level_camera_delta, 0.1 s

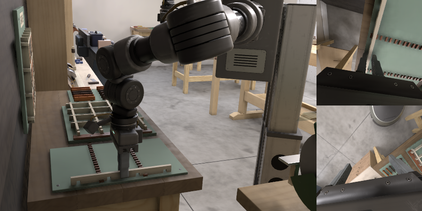R 46 173 1638, 0 100 0, -21 0 -98, 110. L -74 416 757, 0 100 0, -32 0 95, 15. Camera 437, 1 30 95, 100 -4 0

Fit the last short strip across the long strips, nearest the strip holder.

R500500500500500500500 L501500499500500500485
